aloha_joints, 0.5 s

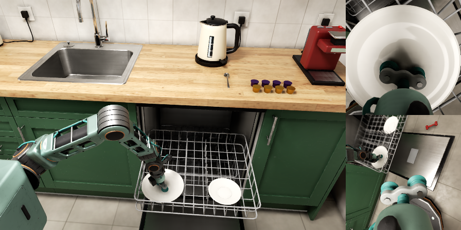R joints 130 40 89 118 57 -21 156, 474 -62 731, 32 56 -76, 55 -77 -33, 40. L joints 123 1 -26 109 -16 -5 -149, 515 413 373, 17 13 -98, 66 -75 2, 40. Torso joints 337. Camera 620 -362 1359, -6 80 -59, 100 8 0
[2.148, 0.018, -0.457, 1.896, -0.286, -0.088, -2.605, 1.00, 2.275, 0.698, 1.545, 2.055, 0.992, -0.359, 2.730, 1.00, 0.337]

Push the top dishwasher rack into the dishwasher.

[2.380, -0.202, -0.382, 2.093, -0.191, 0.099, -2.599, 1.00, 2.274, 0.697, 1.545, 2.055, 0.992, -0.358, 2.730, 1.00, 0.338]
